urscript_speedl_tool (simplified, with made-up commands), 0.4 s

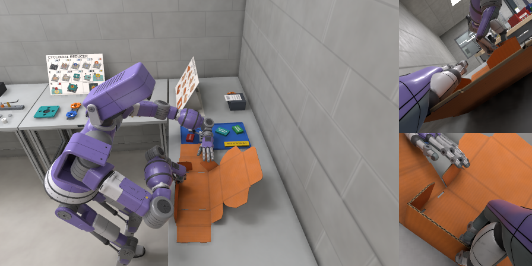R -102 1041 921, -4 100 1, 100 4 7, 0, tips 16 34 123, 22 46 124, 6 46 123, -10 43 56. L 39 1069 1091, 1 83 -56, -2 56 83, 30, tips 56 -103 74, 27 -144 97, 4 -154 101, -17 -144 98. Base. Camera 1093, 0 62 78, 100 0 0

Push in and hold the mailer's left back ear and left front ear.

right: speedl(in_tool([0.000, 0.000, 0.000, 0.00, 0.00, 0.00]), a=5)
right: rq_move(255)
right: set_thumb([0.000, 0.000, 0.000])
right: set_index([0.000, 0.000, 0.000])
right: set_middle([0.000, 0.000, 0.000])
right: set_ring([0.000, 0.000, 0.000])
left: speedl(in_tool([0.068, -0.002, 0.017, 0.00, 0.00, 0.00]), a=5)
left: rq_move(175)
left: set_thumb([0.000, 0.000, 0.000])
left: set_index([0.000, 0.000, 0.000])
left: set_middle([0.000, 0.001, 0.003])
left: set_ring([0.000, 0.000, 0.000])
set_base([0.000, 0.000, 0.000])
